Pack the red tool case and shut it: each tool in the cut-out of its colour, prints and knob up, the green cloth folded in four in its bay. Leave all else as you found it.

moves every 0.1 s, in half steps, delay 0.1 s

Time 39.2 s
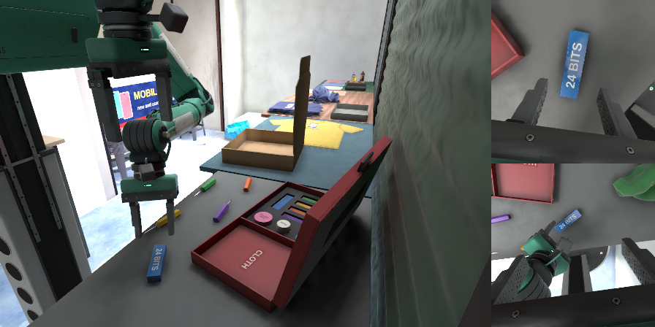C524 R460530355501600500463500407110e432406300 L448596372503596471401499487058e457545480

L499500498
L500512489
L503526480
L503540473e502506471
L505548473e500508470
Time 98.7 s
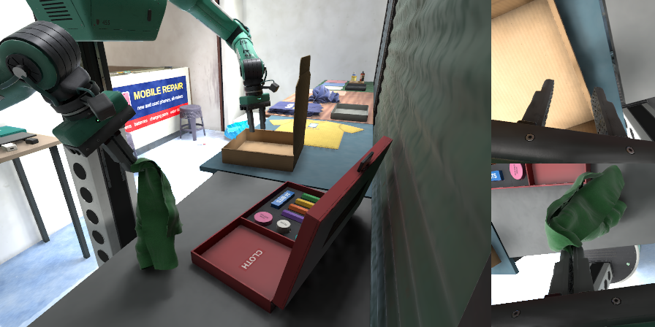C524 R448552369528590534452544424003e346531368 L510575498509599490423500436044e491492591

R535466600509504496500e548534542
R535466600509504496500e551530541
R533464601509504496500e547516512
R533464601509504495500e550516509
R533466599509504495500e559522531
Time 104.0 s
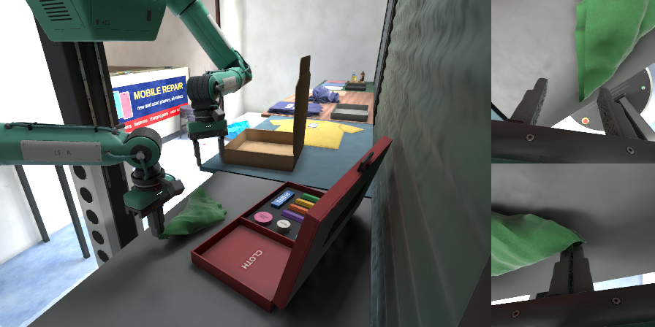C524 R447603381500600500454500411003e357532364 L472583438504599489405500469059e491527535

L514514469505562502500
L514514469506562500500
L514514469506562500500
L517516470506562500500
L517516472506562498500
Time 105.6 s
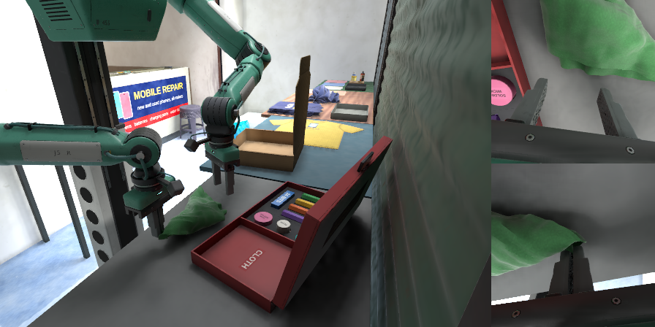C524 R447603381500600500454500411003e357532364 L482593418500600500445500583059e506512505

L478502525499498498500
L459506545500496500500
L447508563500496500500
L438508574500496500500
L437510577500496500500
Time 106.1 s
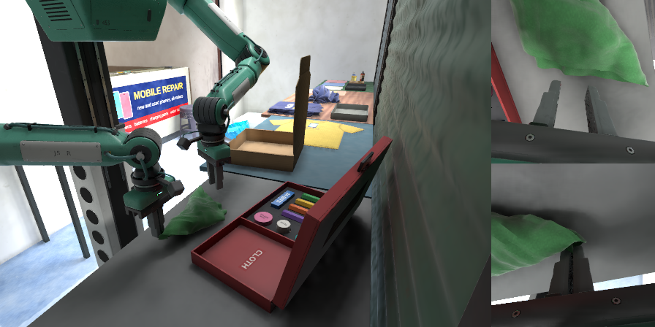C524 R447603381500600500454500411003e357532364 L475594427500600500443500582029e505514512

L439520572500496500500
L446532561500496500500
L465550539
L485562518e482516503
L496554506
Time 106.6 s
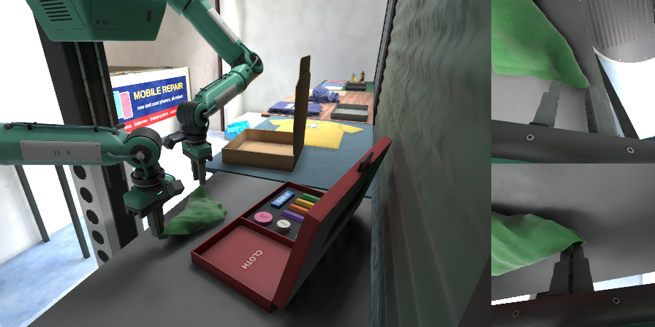C524 R447603381500600500454500411003e357532364 L461602444500600500440500580029e500520524

L499538503
L501524502
L500516500
L499512503
hold
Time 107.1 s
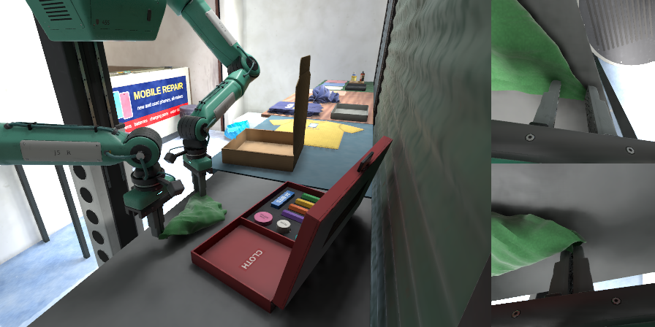C524 R447603381500600500454500411003e357532364 L460611445500600500440500580029e498522523

hold
hold
L499508503500498500494
L499506503500498500490
hold
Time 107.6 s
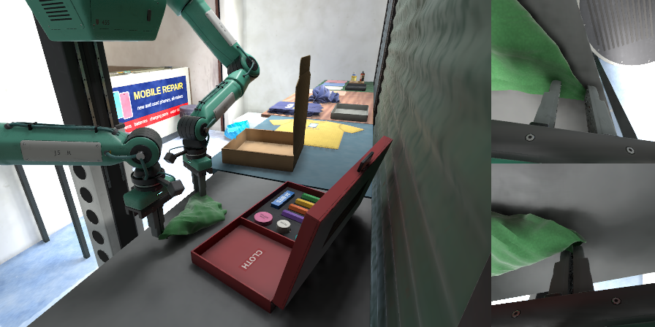C524 R447603381500600500454500411003e357532364 L460611444501600500440501580024e498523523

L499506503501500502493
hold
L497506503500498500496
hold
L498506505500498500497
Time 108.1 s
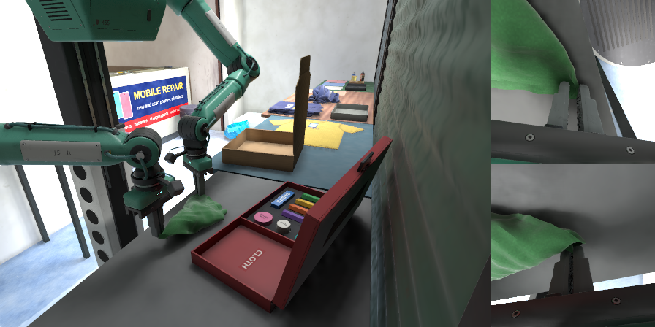C524 R447603381500600500454500411003e357532364 L461611444501600500439501579010e497523523

hold
L499506503501500502495
hold
hold
L499506503500498500500
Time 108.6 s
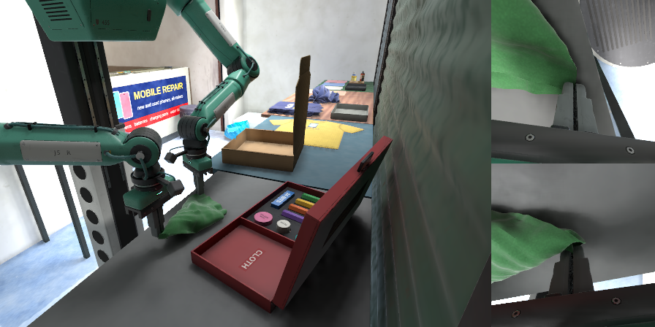C524 R447603381500600500454500411003e357532364 L460611444500600500439500579002e497523523

L499504503
L499496503
L499490503
L499490503
hold
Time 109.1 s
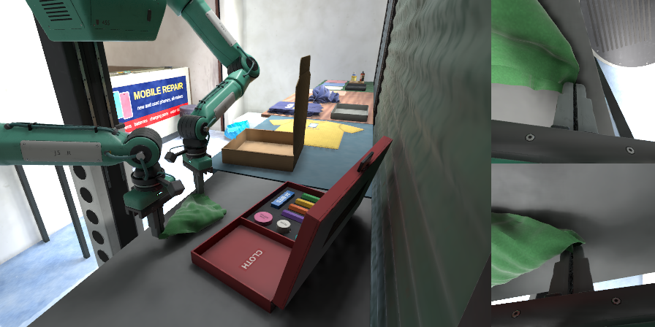C524 R447603381500600500454500411003e357532364 L460610445500600500438500579002e498523523

hold
hold
R498492505500498500500 L501492504
R495484508500496500500 L504482509
R490472514500494500500 L504468516500498500500
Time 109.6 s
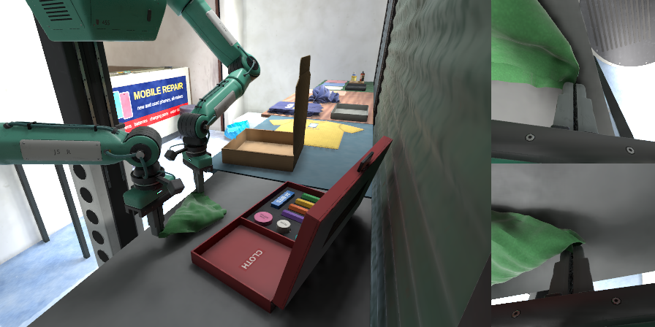C524 R447602382500600501455501411003e357532364 L461608445500600500438500579002e498522524

R486462520498492501500 L506456521500496500500
R485452527498490501500 L507444525500496500500
R481442530500488500500 L509436531502496499500
R479428536500484500500 L510422537502496499500
R475418541500482500500 L511410541500494500500e531460542
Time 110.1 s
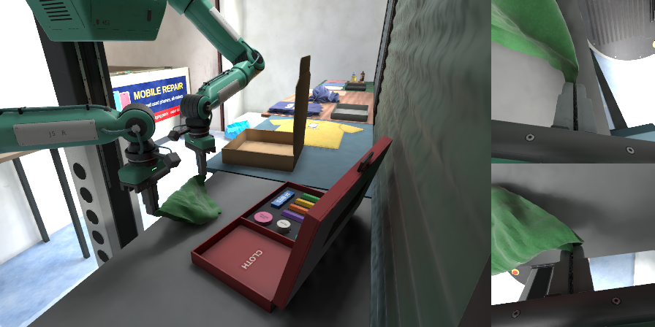C524 R443590388500600500464500407003e354530362 L463594451500600500436500577002e503518531

R474414546500482500500 L512404544500494500500e532456546
R473414547500480500500 L513402546500494500500e528456545
R474416544501480502500 L512406544500494500500e524458542
R475420541501482502500 L511412541500494500500
R479432536500486500500 L509422535
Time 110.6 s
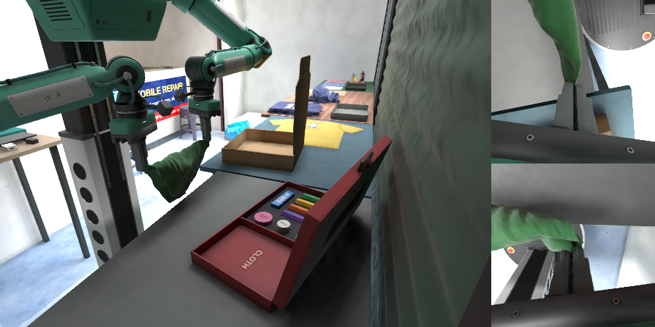C524 R437567400500600500481500402003e354529359 L467569463501600499432501573002e510506543

R483444528500488500500 L507436530503496501500
R487460522500490500500e525500493 L508454522
R493478515500492500500e526494484 L511472517500498500500
R503500507501494502500e522492483 L515494507
R509516501e516492486 L517514500500498500500
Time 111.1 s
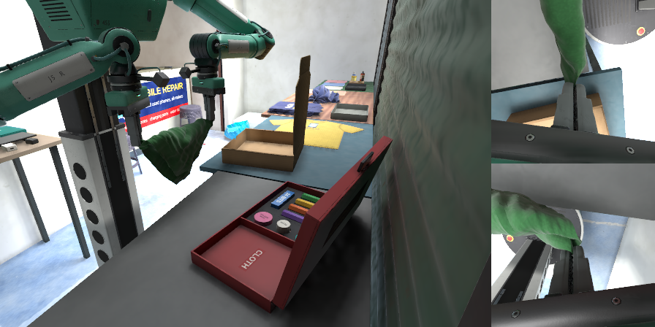C524 R434556406500600500490500400003e360529358 L470556469500600500430500571002e514499550

R518532491500498500500e510494488 L521532492
R527544486 L527544486
R533554481 L533554481
R539560479 L537560480
R542564476 L543564478
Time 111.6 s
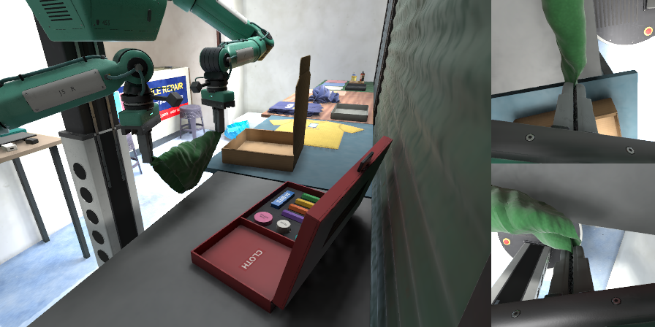C524 R441567402499600500492500400003e362528355 L478567465500600500429500571002e513500551

R546564474 L547564476
R548564474 L548562474
R548562475 L550562473
R548560474 L550560473
R548558474499502498500 L550558473499502498500
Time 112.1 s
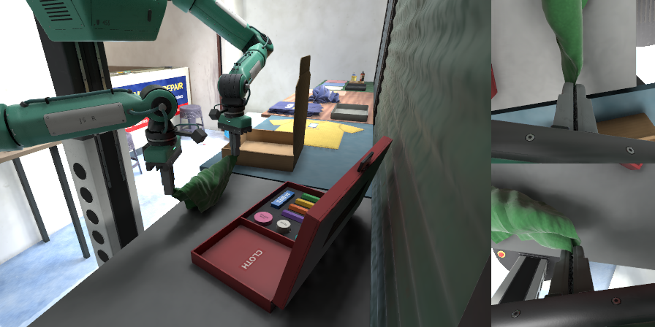C524 R454585395499600500492500400003e368530357 L491585458500600500429500571002e512504545

R544556475 L550554473
R542552476499504498500 L550552475500502500500
R541548478499504498500 L550548473500504500500e504506458
R539544479500506500500 L550544473500506500500
R534538483500506500500 L546536474499506498500
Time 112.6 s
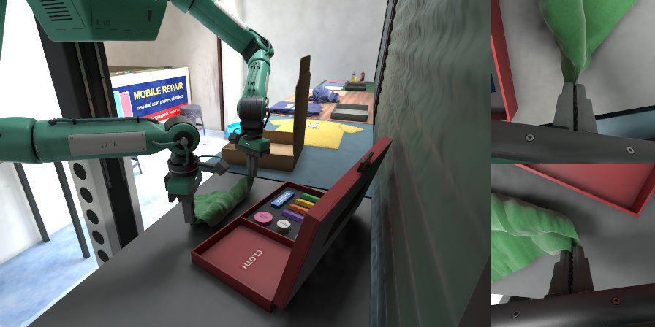C524 R466600388500600500488500401003e377533360 L505600450500600500431500573002e511507536

R527530486499504498500 L539528479499506498500
R520522490499504498500 L532520482500506500500
R516516492500504500500 L527516486500504500500
R511512494498504501500 L519512489
R507508495 L512508493499502498500
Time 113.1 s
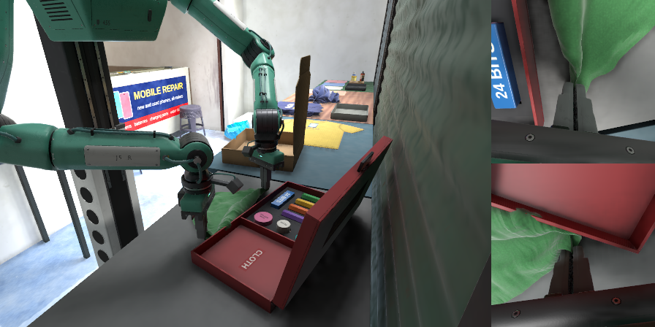C524 R473607384500600500484500401003e383534363 L515607444500600500435500576002e511509527

hold
R502498499 L500500500
hold
hold
L499498503500500500522
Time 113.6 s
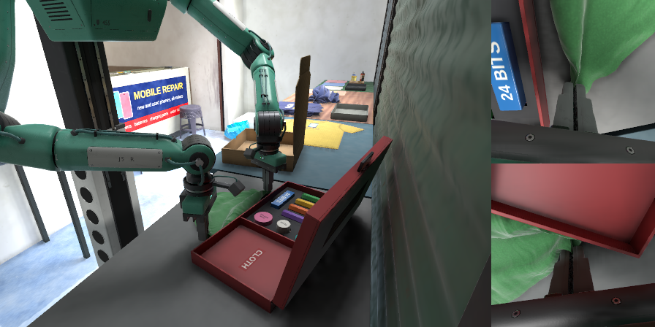C524 R473608384499600500483500401003e385535363 L516608443501600500436501577002e511509525

L499496503500500500532
L498482501
L497464499500498500500
L494438500500496500500
L483420500500490500511
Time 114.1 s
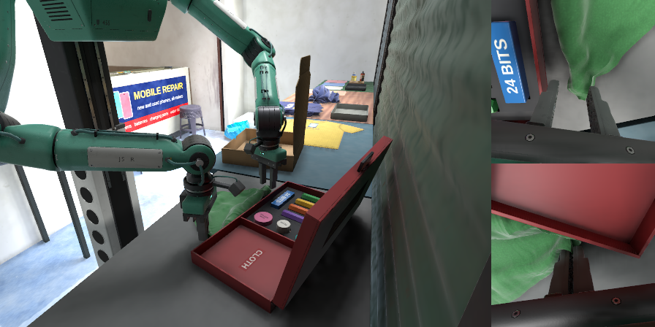C524 R474608384499600500483500401003e385535363 L515603443501600500435500576034e512508527

L456428495500472500500
L426450491500454500500e494506507
L409476491501444502500e482524498
L406492488500440500500
L404500489500438500500
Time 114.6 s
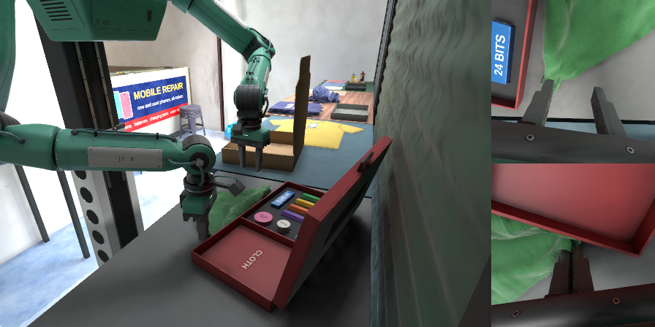C524 R474608384499600500483500401003e385535363 L499589442500600500412500548045e512507530

L404500489498440501500
L404500489498440501500
L407500490500440500500
L413498490500444500500
L424498492500452500500
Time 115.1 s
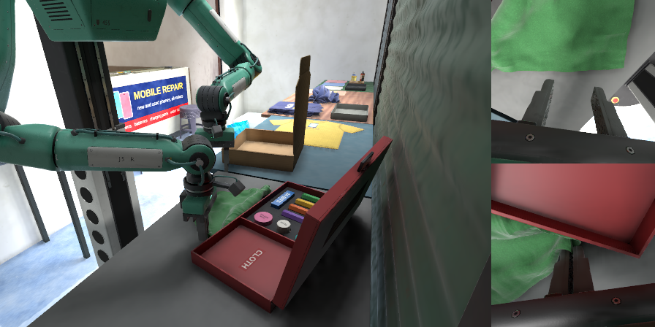C524 R474608384499600500483500401003e385535363 L474589439500600500400500493045e500521528

L445500495500466500500
L467500497500480500500
L485498499500490500500
hold
hold
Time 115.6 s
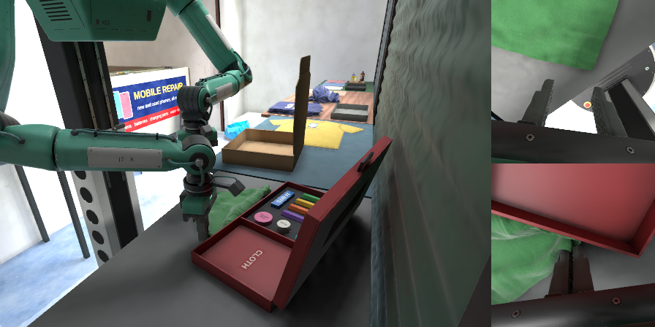C524 R474608384499600500483500401003e385535363 L463589438500600501404500470045e491528526

L499512498498498501485
L499526492498492501500
L498548484499486498500e483512483
L496566478499482498500e476516477
L496572484500484500500
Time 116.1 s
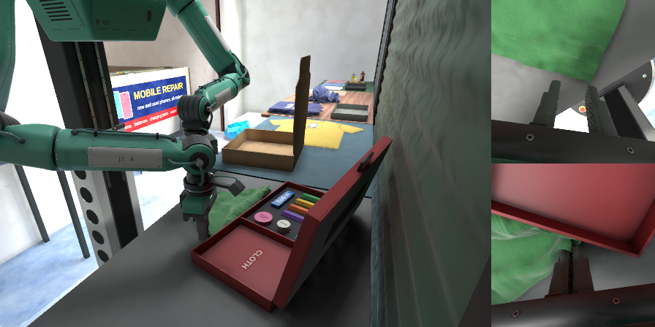C524 R474608384499600500483500401003e385535363 L463597435500600500407500463030e489529525

L498564490498490501500
L499548498
R502498499 L498532501
L500520500
L500514500
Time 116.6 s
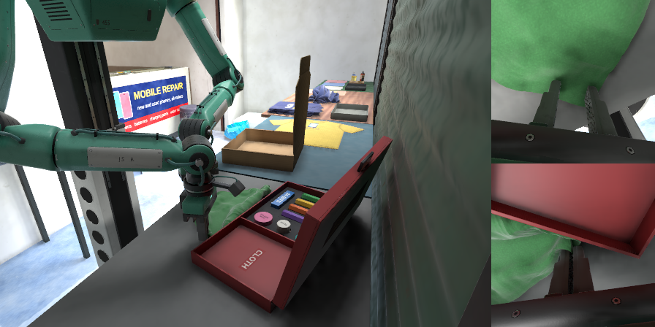C524 R474608384499600500483500401003e385535363 L463611433500600499409500457030e483533522

L499508503
hold
hold
L499506503502500499494
L499502503502500499490
hold
